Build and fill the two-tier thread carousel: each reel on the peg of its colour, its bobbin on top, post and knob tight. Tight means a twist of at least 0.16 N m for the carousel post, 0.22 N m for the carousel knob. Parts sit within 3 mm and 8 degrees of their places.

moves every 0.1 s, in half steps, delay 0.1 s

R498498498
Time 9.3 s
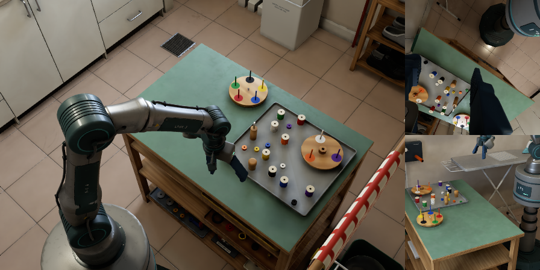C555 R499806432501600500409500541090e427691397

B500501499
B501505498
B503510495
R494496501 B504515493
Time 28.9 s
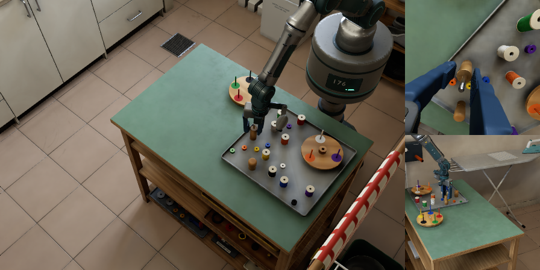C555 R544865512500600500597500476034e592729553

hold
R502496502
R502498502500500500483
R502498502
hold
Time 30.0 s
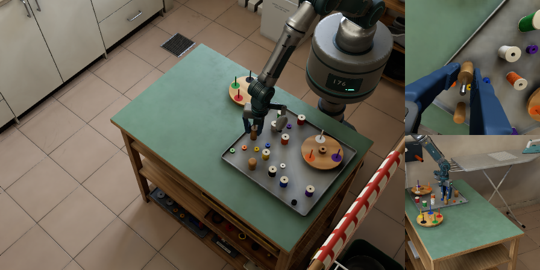C555 R544866512500600500597500476026e592730552

R502458518
R503444544
R504442571
R501444587
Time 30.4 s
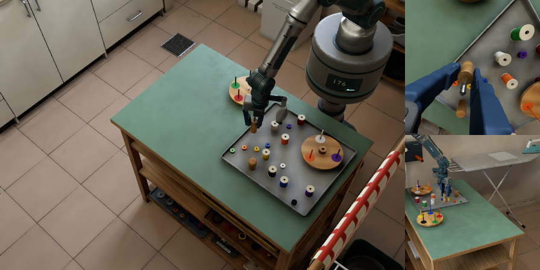C555 R544857518500600499597500476026e594724557

R501450596
R500452600
R500452602
R502454602
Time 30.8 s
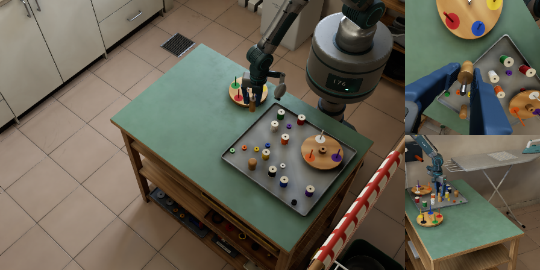C555 R543847538500600499597500476026e598713570

R502460602
R501470604
R501484606
R501508594
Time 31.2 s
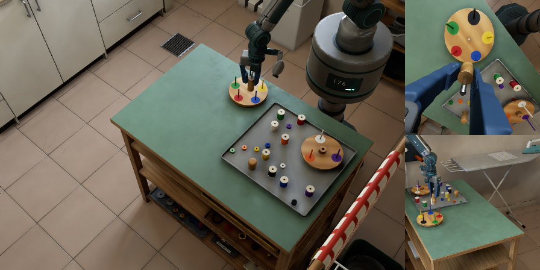C555 R543840560500600499597500476026e602706583

R501532575
R502550549
R501554526
R504540509
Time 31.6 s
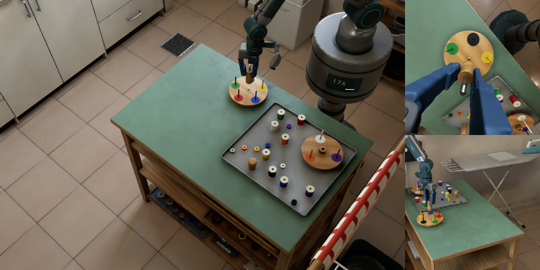C555 R543848574501600500597499476026e598706589

R503524504
R503510504
R502502502
R502498502
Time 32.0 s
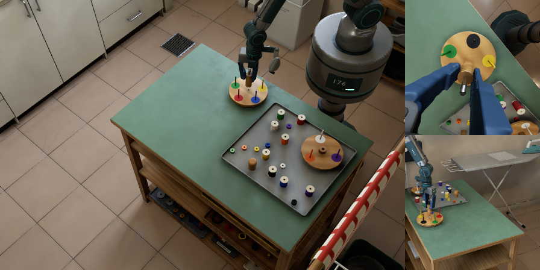C555 R543853575500600500597500476026e594710589

hold
R502498502
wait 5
R502500502
R504506501
R504510501
R502514502
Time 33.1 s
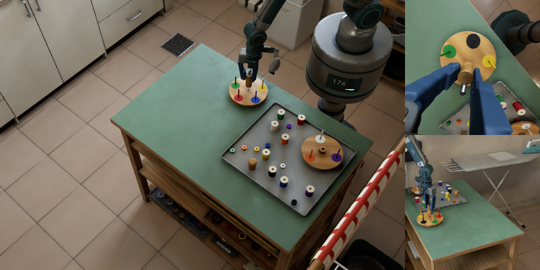C555 R543854575500600500597500476026e593710588

R502516502
R502516502
R502512502
R502510502
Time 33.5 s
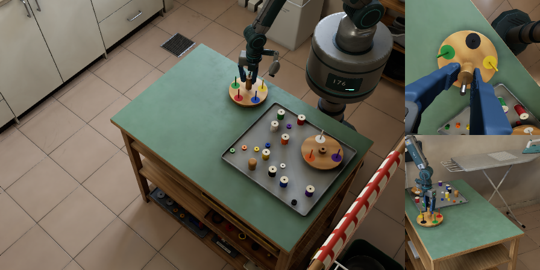C555 R543858575500600500597500476026e591712588

R502508502
R502506502
hold
hold
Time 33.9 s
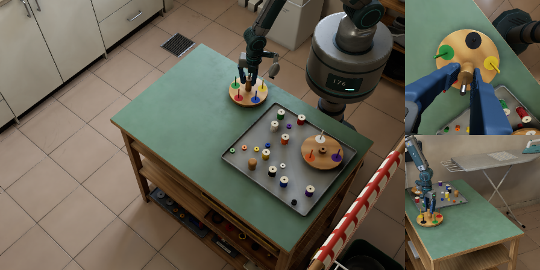C555 R543860574500600500597500476026e589714587

R502500500500530500500
R499500496500562500500
R497500495500588500500
R494500493500604502500
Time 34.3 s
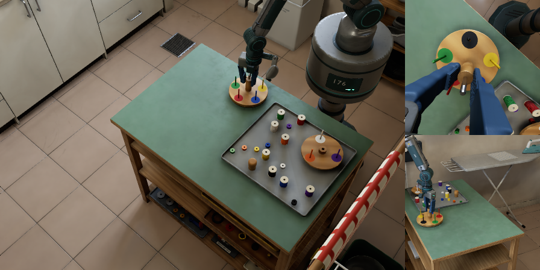C555 R543860574500600500590500455026e589714587

R493500495500614502500
R491500498500616502500
R492500500500616502500
R490500502500616502500
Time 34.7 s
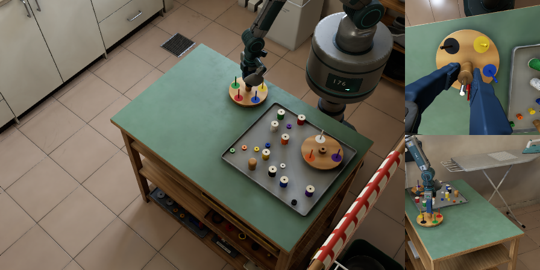C555 R541860572500600500530500405026e588715586

R491500504500616502500
R491500506502614502500
R494500509502614502500
R494500511502616502500
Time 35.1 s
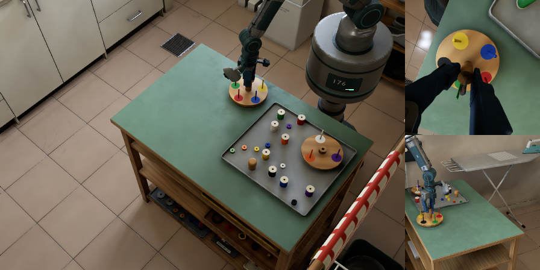C555 R538860573500600500448500414026e587716587

R497500513502616500500
R498500513502616500500
R503500514502616500500
R505500513502616500500
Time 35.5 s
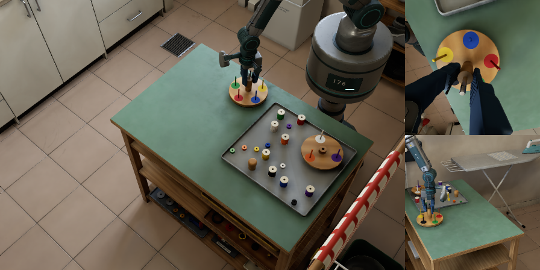C555 R537860575500600499402500483026e587716588

R507500513502616500500
R508500511502612498500
R510500508502600498500
R509500506502584498500
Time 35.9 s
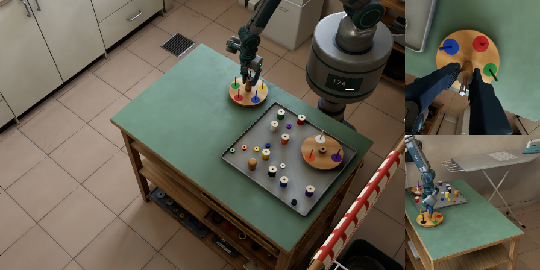C555 R537860578499600499422500562026e587715589

R507500503502550498500
R502500502502518498500
hold
hold
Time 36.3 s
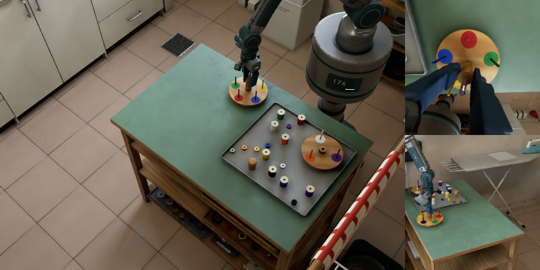C555 R538860578500600500451500587026e587715590

R502500500500502500512
hold
hold
R502500500
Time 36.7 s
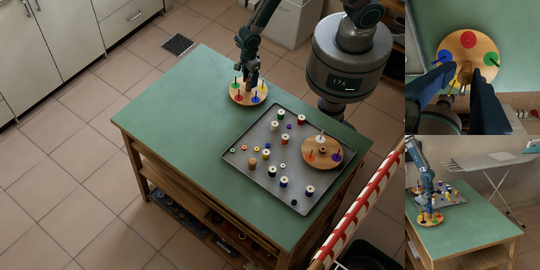C555 R538861578500600500452500588038e587715589

R502498500500496500500
R500496502500480500500
R496496503500460500500
R493496497498428500500
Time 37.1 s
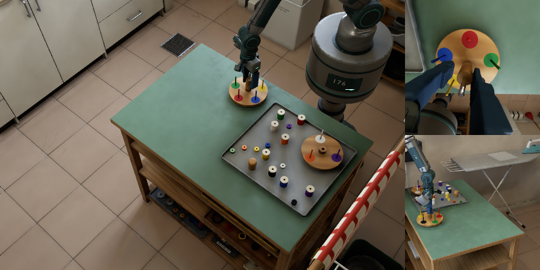C555 R538861578500600501443500582038e587716589

R493496493498402500500
R496496489500390500500
R499498486500386500500
R501498485498386500500
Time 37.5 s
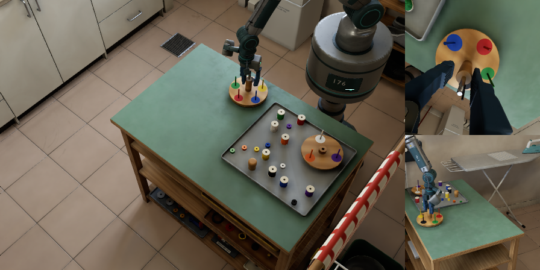C555 R536860576501600501403500524038e586716589

R503498487498386500500
R507498486498386500500
R510498488498386500500
R512496489498388500500
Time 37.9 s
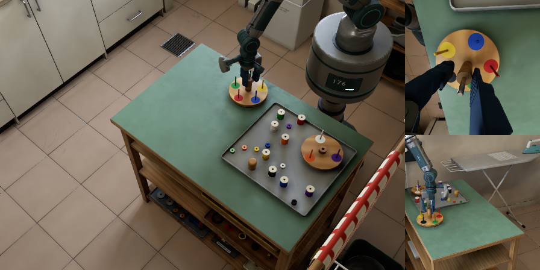C555 R537861573500600501418500443038e586716587

R515496493498388500500
R518498496498386500500
R518498498498386500500
R516496501500388500500
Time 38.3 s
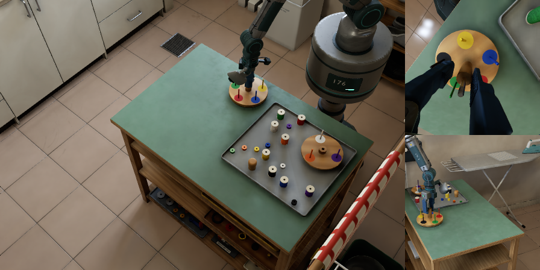C555 R540861572500600500488500401038e588716586

R517496505500388500500
R516498509500386498500
R515498511500386498500
R511498514498386498500
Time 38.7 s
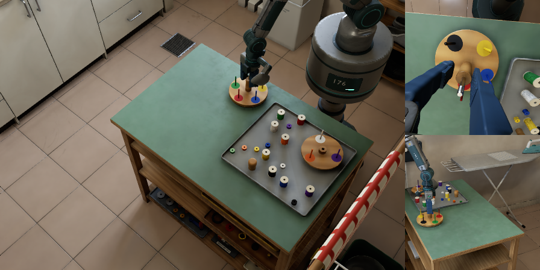C555 R543860573500600500567500425038e589714586

R509498514498388500500
R506496517500388500500
R503496516500386500500
R501498516500386500500
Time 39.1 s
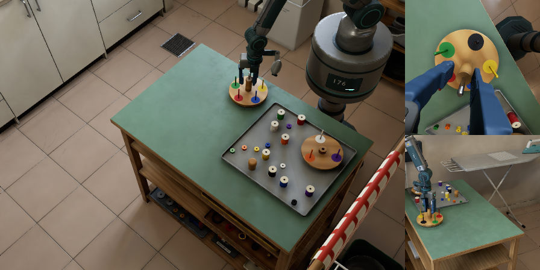C555 R544860576500600500600500500038e589714588

R497498517500386500500
R495498515500386500500
R490498512500386500500
R487498509500388500500
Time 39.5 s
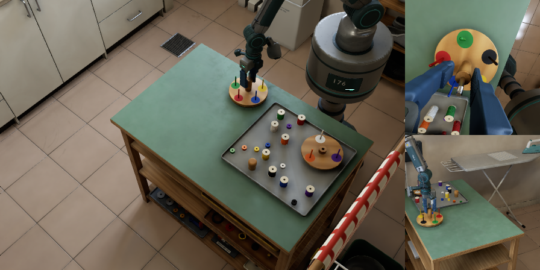C555 R543861579500600499566500575038e589714590

R487496507500392500500
R492498502500420500500
R497498496500452502480
R499498496500478502500
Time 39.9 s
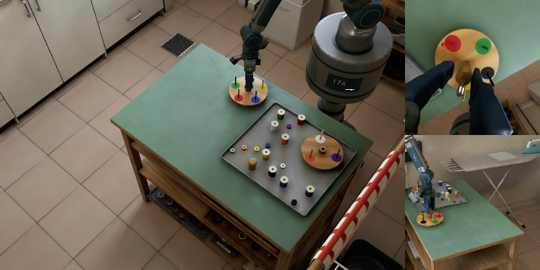C555 R540861579501600500504500600038e587715590

R502496500
R502496502500500500500
hold
hold
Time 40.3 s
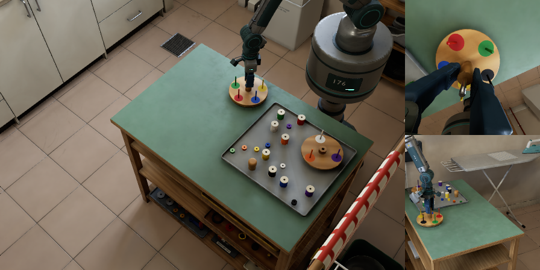C555 R540861579500600500498500600026e587715590

R502496502500506500500
R506498501500530500500
R508498500500558500500
R512498500500586500500
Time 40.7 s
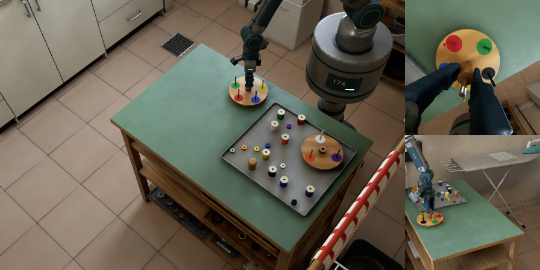C555 R540861579500600500513500599026e588715590

R514498497500606500500
R513498493500616500500
R511498492500618500500
R508498490500616500500
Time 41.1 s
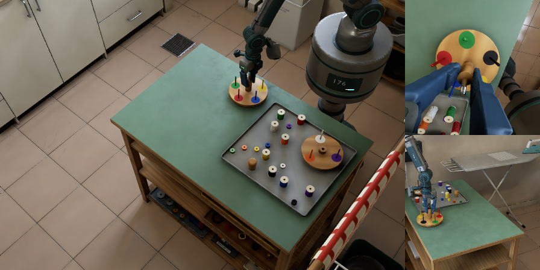C555 R542861577500600500579500561026e589714589

R506500491498616500500
R502500489498618500500
R500498490498618500500
R498498490498618500500
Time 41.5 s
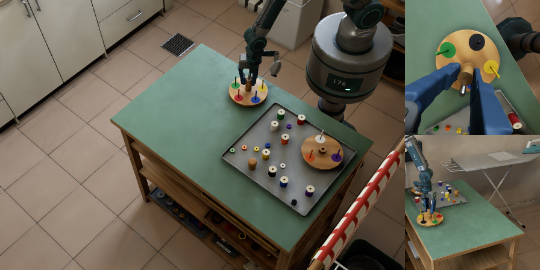C555 R543861575500600501598500478026e589714587

R494498493498618500500
R493498493498618500500
R491500496500618502500
R491500498500616502500
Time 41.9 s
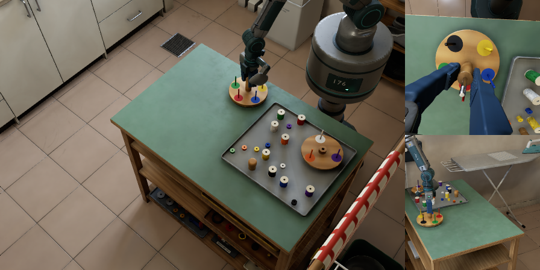C555 R541861573500600500546500411026e588715586

R490498502500616502500
R491498504500618502500
R491500508502618502500
R492500510502618502500
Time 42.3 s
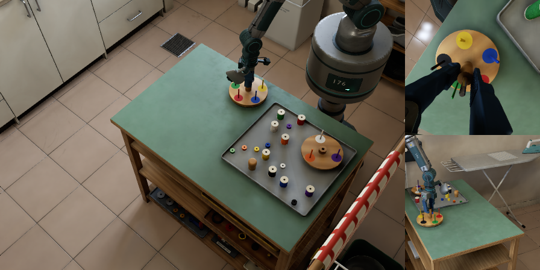C555 R539861572500600500462500408026e587716586

R494498511502618502500
R497500513502616500500
R499500515502616500500
R503498516502618500500
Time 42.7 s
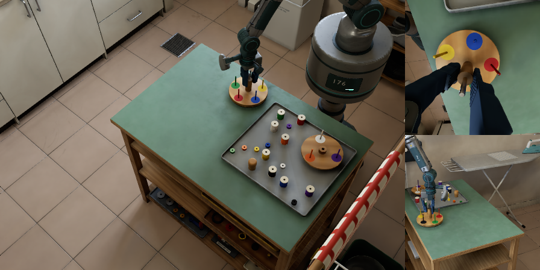C555 R537861574500600499405500470026e586716587

R505498515504618499500
R507500515504616497500
R511500512502614498500
R510498510502602500500
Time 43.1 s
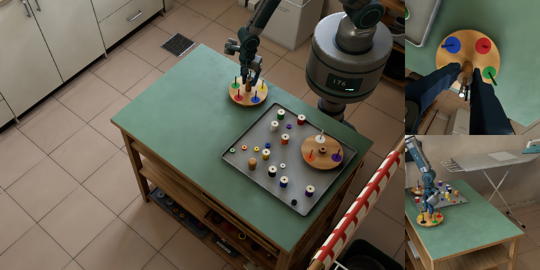C555 R537861577500600500415500553026e586716589

R512498508502584498500
R509498504502550498500
hold
hold
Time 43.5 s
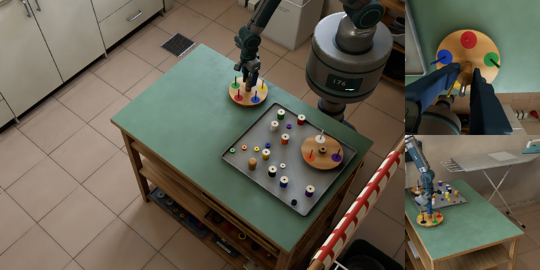C555 R538861578500600500452500588026e587716590

hold
R504498501500500500512
hold
hold
hold
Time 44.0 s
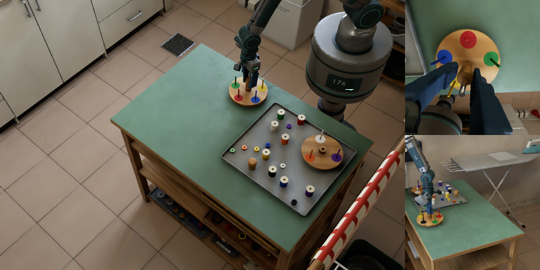C555 R538861578500600500453500588038e587716590

R500498500500488500500
R496496501500470500500
R494496499500442500500
R493496495498412500500
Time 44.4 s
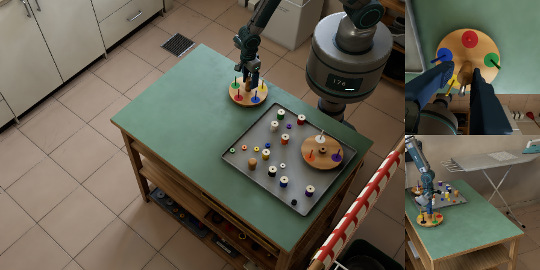C555 R538861578500600500444500583038e586716589

R494498489498392500500
R495498487500388500500
R499498486500386500500
R503496487498386500500
